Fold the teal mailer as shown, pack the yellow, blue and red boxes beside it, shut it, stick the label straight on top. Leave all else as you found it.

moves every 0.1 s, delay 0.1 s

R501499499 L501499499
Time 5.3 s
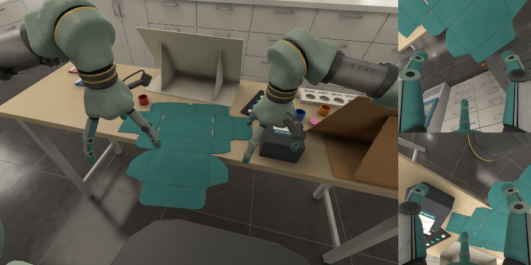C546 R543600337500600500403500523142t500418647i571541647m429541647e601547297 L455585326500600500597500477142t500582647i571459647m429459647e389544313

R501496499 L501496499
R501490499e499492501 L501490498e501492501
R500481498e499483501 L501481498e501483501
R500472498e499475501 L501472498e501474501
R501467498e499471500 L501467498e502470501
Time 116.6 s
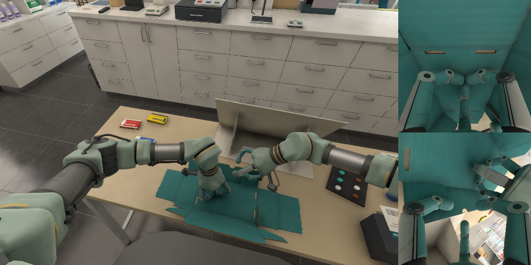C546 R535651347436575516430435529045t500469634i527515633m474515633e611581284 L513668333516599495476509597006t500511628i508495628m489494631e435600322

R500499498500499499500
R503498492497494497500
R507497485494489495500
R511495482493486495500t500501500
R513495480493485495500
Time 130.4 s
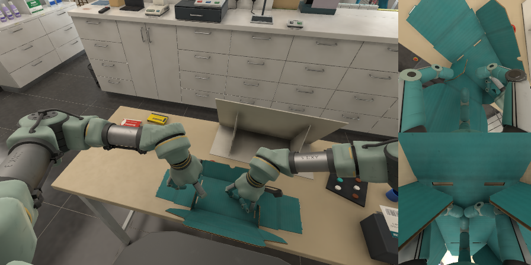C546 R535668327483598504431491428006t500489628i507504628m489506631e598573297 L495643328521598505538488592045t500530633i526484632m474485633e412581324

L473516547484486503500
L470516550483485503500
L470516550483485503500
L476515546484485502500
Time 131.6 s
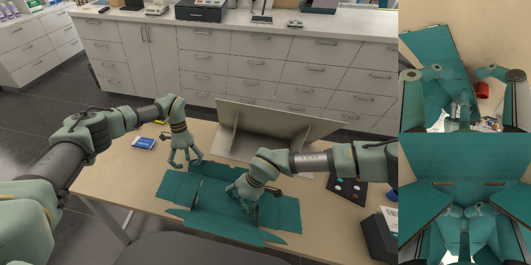C546 R535668327483598503431491428006t500489628i507504628m489506631e598573297 L491658358519591464495537593045t500530633i526484632m474485633e434585329

L510494482508492498500
L500493478512487496500
L497493478514485495500
L497495480511484494500
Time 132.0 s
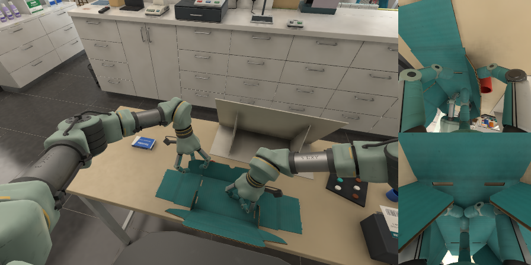C546 R535668327483598503431491428006t500489628i507504628m489506631e598573297 L495657352524594476486528595045t500530633i526484632m474485633e422588325

L500496484505483495500
L502496488499482495500
L503496491494482497500t500499499
L503496493492482497500
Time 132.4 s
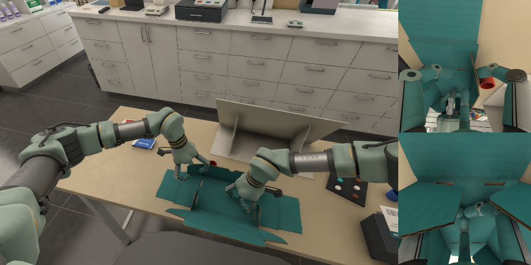C546 R536668327483598503431491428006t500489628i508504628m489506631e598573297 L495656348534593488467524591045t500531633i526484632m474485633e414592320

L504496493491482498500
L505496493490481497500t500498499
L505496493490481498500
L506496494489482498500t500498499
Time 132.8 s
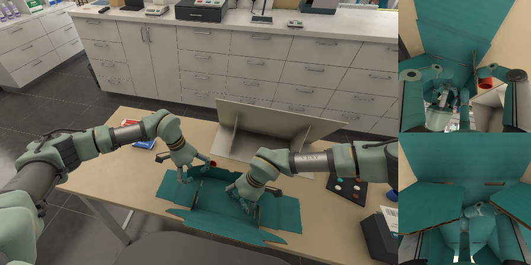C546 R536668327483598503431491428006t500489628i508504628m489506631e598573297 L497654345540591486449535578045t500531633i526484632m474485633e413595318

L506496495489482498500
L506496496490484498500t500498499
L505497496492486499500
L505497495493489499500t500498499
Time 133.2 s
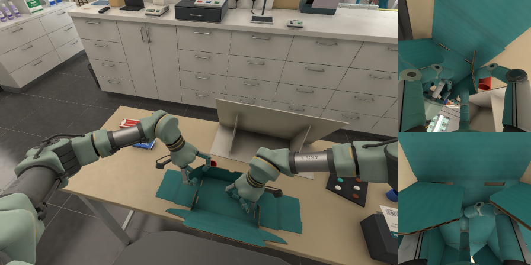C546 R536668327483598503431491428006t500489628i508504628m489506631e598573297 L499653344545588483434545560045t500531633i526484632m474485633e412597317

L505497495493490499500t500498499
L509497493493491499500
L516496490494492501500
L523495491493494502500
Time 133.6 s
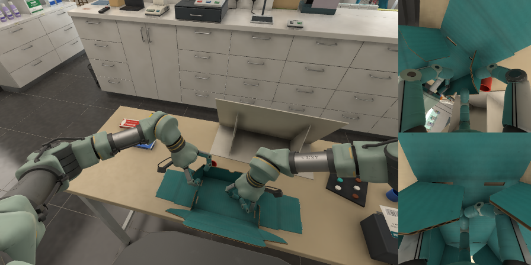C546 R536668327483598503431491428006t500489628i508504628m489506631e598573297 L501653342548586481428551547044t500530632i526484632m474485633e414599316

L527494495491495503500
L528495501491493501500
L527496506492490499500
L521497507494490497500t500499500
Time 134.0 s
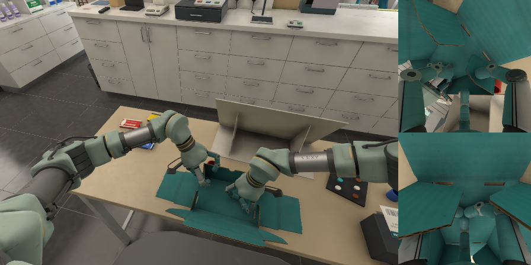C546 R535668327483598503431491428006t500489628i508504628m489506631e598573297 L510651341548584477424554536044t500529632i526484632m474485633e422600319

L512498505
hold
L501499500
Lt500500501
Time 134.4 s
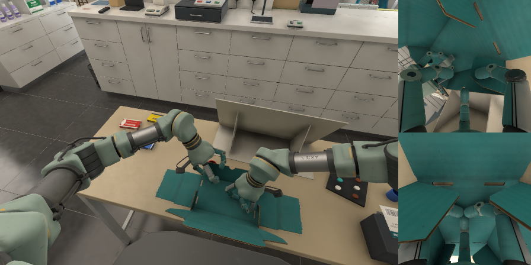C546 R535668327483598503431491428006t500489628i508504628m489506631e598573297 L515651343552582477423557528044t500529632i526484632m474485633e425601319

Lt500501501
L504499503499497498500
L511499508497492496500
L518500513496488494500
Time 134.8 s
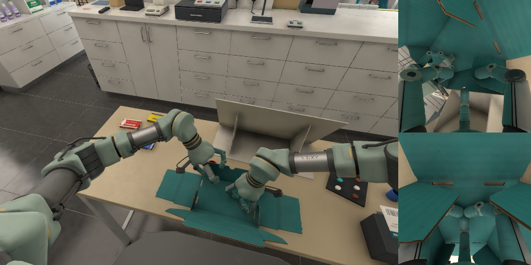C546 R535668327483598503431491428006t500489628i508504628m489506631e598573297 L515651344553581477423558526044t500530633i526484632m474485633e425602319

L521500517495486493500
L518500515496488494500
hold
Lt500501500
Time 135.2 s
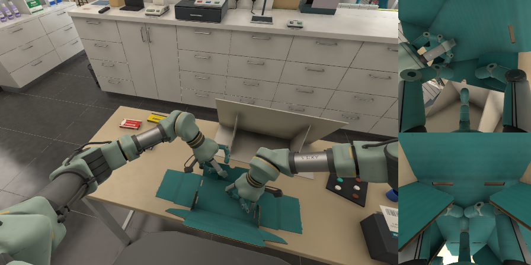C546 R535668327483598503431491428006t500489628i508504628m489506631e598573297 L522651349562576481424565511045t500530633i526484632m474485633e430606317

L500499500
hold
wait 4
L500499500500500499500
hold
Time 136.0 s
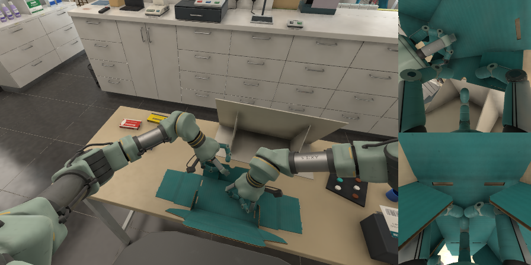C546 R535668327483598503431491428006t500489628i508504628m489506631e598573297 L523651350563576482425565510045t500531633i526484632m474485633e429606317

hold
L500499499
Lt500500501
hold
Lt500499501
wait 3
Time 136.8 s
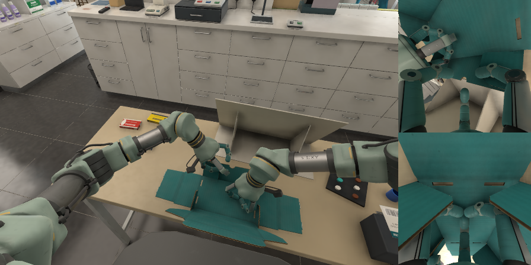C546 R535668327483598503431491428006t500489628i508504628m489506631e598573297 L523651350563575482425566510044t500530634i526484632m474485633e429606317

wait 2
Lt500501500
L496499497499503502500
L489497493498508506500
L483496490497513508500
L480495490497515509500
L478496491497515508500
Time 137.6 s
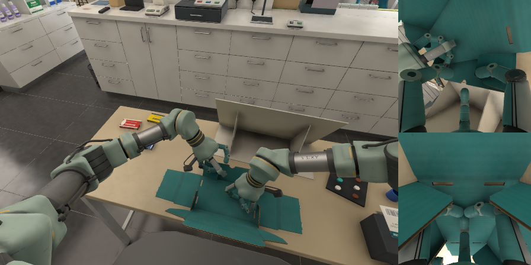C546 R535668327483598503431491428006t500489628i508504628m489506631e598573297 L518650347556579474422561516045t500531634i526484632m474485633e429601320

L477496493497515507500
L474497497498513505500
L472498503500510502500t500500499
L473494506501506500500
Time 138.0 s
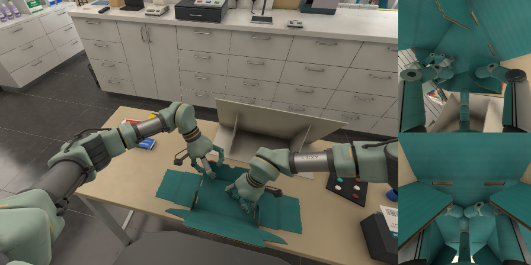C546 R535668327483598503431491428006t500489628i507504628m489506631e598573297 L510649345544582463422555528045t500531634i526484632m474485633e427595323

L480485505
L486475503
L491470502500501500500
L493475501
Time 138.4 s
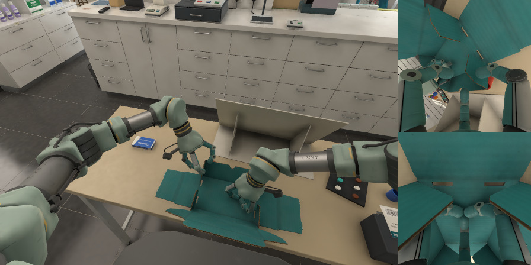C546 R536668327483598503431491428006t500489628i508504628m489506631e598573297 L503644347543582462423555532045t500531633i526484632m474485633e423591324

L496485500
hold
hold
hold
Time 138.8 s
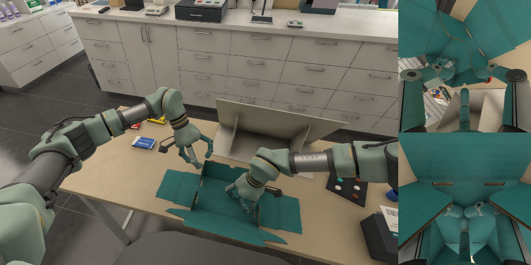C546 R535668327483598503431491428006t500489628i508504628m489506631e598573297 L501639347543582462423555532045t500531633i526484632m474485633e421589325

R499493496e499494502
R499480496e502485502
R500465497i504503503e505474502
R500455499i502502501m499501500
R500451498
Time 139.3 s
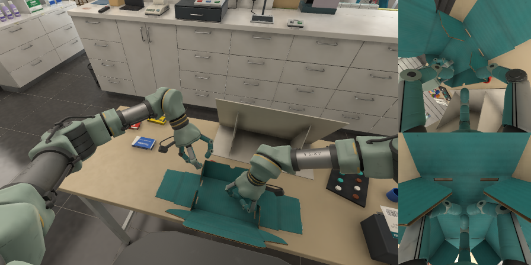C546 R535661326483598503431490428013t500485632i512507632m487507633e600565296 L501639347543582462423555532045t500531633i526484632m474485633e421589324

R500454497
R500468498
hold
hold
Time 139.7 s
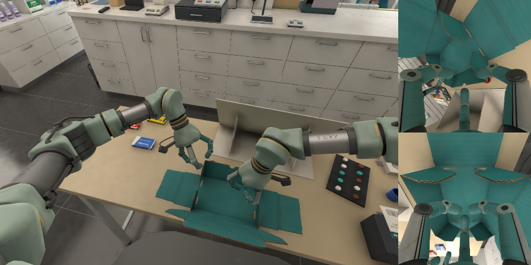C546 R535647326483598503431490428015t500485632i513508632m487508632e602557296 L501639347543582462423555532045t500531633i526484632m474485633e421589324

hold
hold
hold
hold
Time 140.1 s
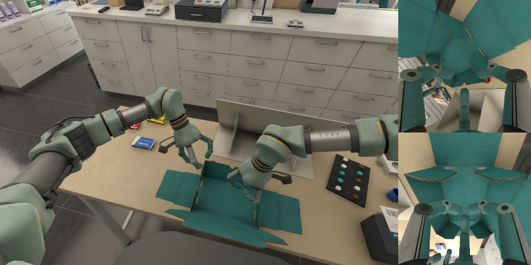C546 R535647326483598503431490428015t500485632i513508632m487508632e602557296 L501639347543582462423555532045t500531633i526484632m474485633e421589324

hold
R501499498
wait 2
R500499510499493501500t500491500i507504500m493504500 L496500499505505498500t500504505i508496510m492495509
R499500522498486503500t500483501i515508500m485508500 L492502499511511497500t500509510i507496509
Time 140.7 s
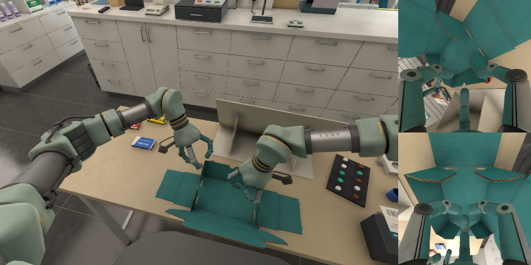C546 R535647327482598502432489427018t500483632i515509632m485508632e601557296 L501639347543582462424555534049t500532634i528483635m472484635e421589324

R498500531498480504500t500483503i515509503m485509503 L488504499515515496500t500510509i508496508m493496508
R498500533498479505500i511506503 L488505499515516495500t500508507
R498500533498479505500 L488504499515516495500t500502502i502499502
R499500533498479504500m498501501 L488504499515516495500t500502501
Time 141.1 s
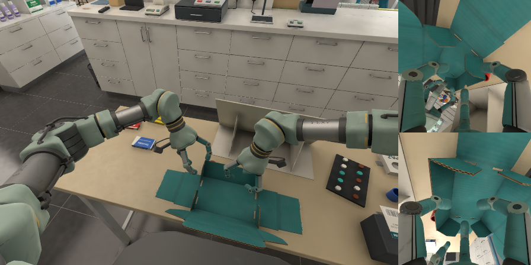C546 R535648338478597494453484413052t500466635i529517635m471517635e596559299 L496642347541586470436551557067t500542645i536479643m465480643e416588322

R498500532498479504500 L488504499515516496500t500498498
R498500530499480504500 L488505498515516496500t500500499
R498499520499486504500 L489505498516516495500
R500499508500493502500 L489504498516516495500
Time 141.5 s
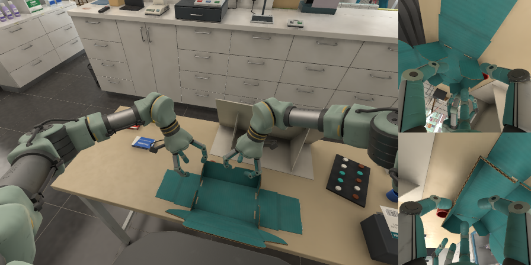C546 R534648349475596485476479405053t500466635i530517635m470517636e586563304 L492644347541589478452541577066t500541643i536479643m465480643e410588320

L489503499515516495500
R501500498 L488504498515516496500
R499506497 L488505499515516496500
R497514496 L488505499515516495500
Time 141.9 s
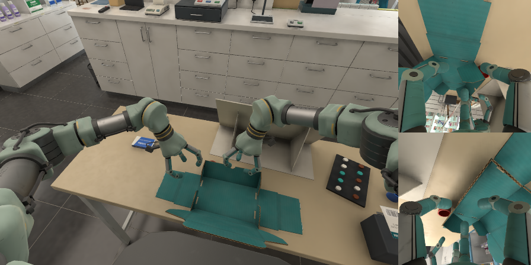C546 R534649350475596485477479405053t500466635i530517635m470517636e585564304 L488646348542590487471527592067t500541643i536479643m465480643e404588316

R495520495 L488504500515516495500
R495521495 L488504499515516495500
R494521495 L489504499516516495500
R495519495 L489504499516516495500
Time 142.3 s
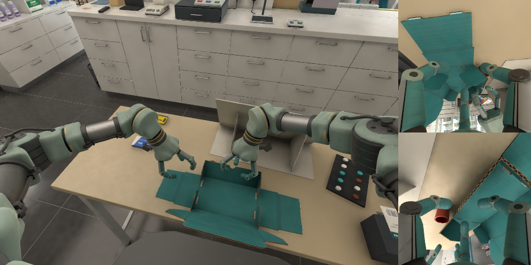C546 R532656348475596485477479405053t500466635i530517635m470517636e583569304 L483648348546589495492510599067t500541643i536479643m465480643e398588312

R497513496 L489505498516516495500
L488505499515516496500
L488505498515516496500
R501499498 L488504499515516495500
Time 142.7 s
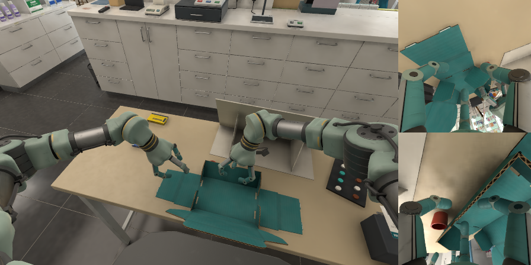C546 R531660348475596485477479405053t500466635i530517635m470517636e582572304 L479650349551586502512491599067t500541643i536479643m465480643e392588307

L488505499515516495500
L488505499515516495500
L488505499515516495500
L488505499516516495500
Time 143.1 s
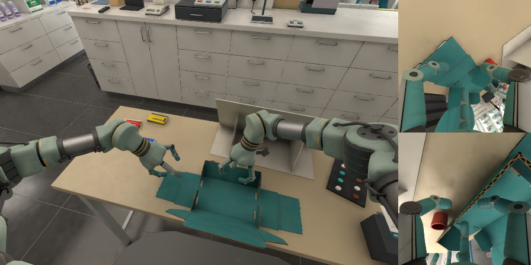C546 R531660348475596485477479405053t500466635i530517635m470517636e582572304 L475652349557582507530471591067t500541643i536479643m465480643e387589302

L488505499516516495500
L488505499516516495500
L488504500515516495500
L488505500515516495500
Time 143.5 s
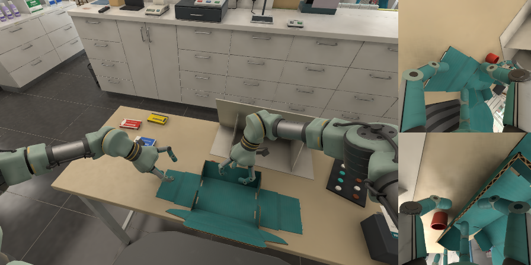C546 R531660348475596485477479405053t500466635i530517635m470517636e582572304 L471654349563577510545453576067t500541643i536479643m465480643e383589298

L488504500515516495500
L489505499515515496500
L493503499510510497500
hold
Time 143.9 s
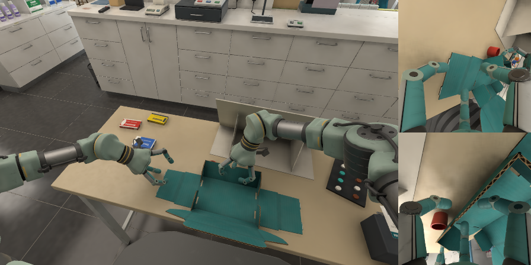C546 R531660348475596485477479405053t500466635i530517635m470517636e582572304 L467656349569571511554439558067t500541643i536479643m465480643e381590294

hold
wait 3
L501498498
L501497497
hold
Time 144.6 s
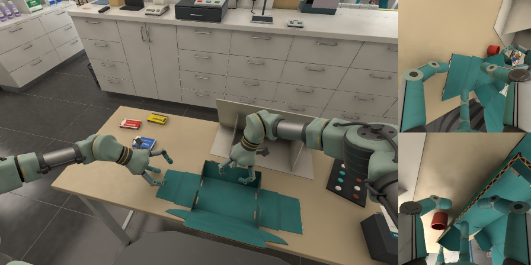C546 R531660348475596485477479405053t500466635i530517635m470517636e582572304 L467656349570571511554438557067t500541643i536479643m465480643e381590294

L501498498
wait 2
Rt500506497i496497497m504498497
hold
Ri496498498m504498498
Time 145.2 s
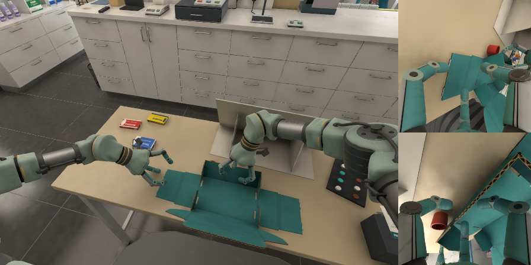C546 R531660348475596485477479405045t500470633i527515633m473516633e582572304 L467656349570571511554438557067t500541643i536479643m465480643e380590294

Rt500501499i496498499m503498499
Ri495498500m505497500
Ri495498500
Rt500496502i496498500m504497500
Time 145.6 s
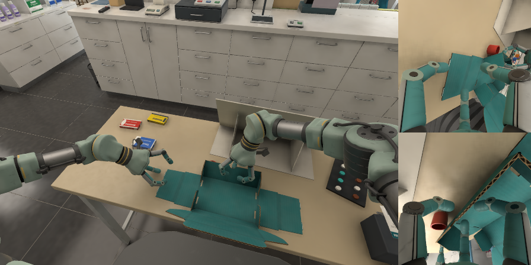C546 R531660348475596485477479405038t500471632i522513633m478513633e582572304 L467656349570571511554438557067t500541643i536479643m465480643e380590294

Ri496497500m505497500
Rt500497501i496497500m505497500
Ri496497500m505497500
Ri495498500m505497500
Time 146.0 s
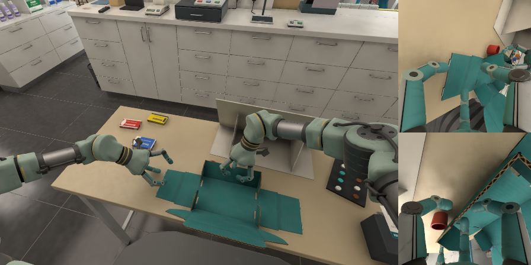C546 R531660348475596485477479405032t500468634i518510633m483510633e582572304 L467656349570571511554438557067t500541643i536479643m465480643e380590294

Ri495498500m505497500
Ri495498500m505497500
Ri496497500m505497500
Ri496497500m505497500
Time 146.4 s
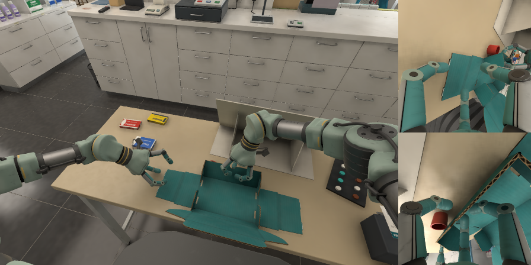C546 R531660348475596485477479405024t500468634i512507633m489506633e582572304 L467656349570571511554438557067t500541643i536479643m465480643e380590294

Ri496497500m505497500
Ri495497499m505497499
Ri495497499m505497499
Ri495497500m500500499
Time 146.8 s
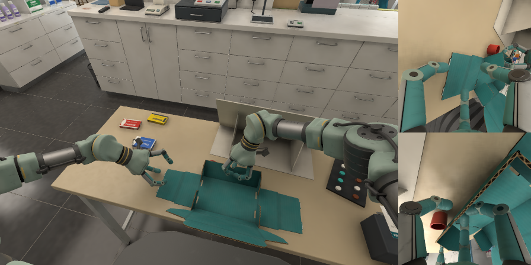C546 R531660348475596485477479405016t500468634i508504633m494503633e582572304 L467656349570571511554438557067t500541643i536479643m465480643e381590294

Rt500501500i498499498m503499498
Rt500507497i492496493m509495493
Rt500504499i497499499m504499499
Rm500501500
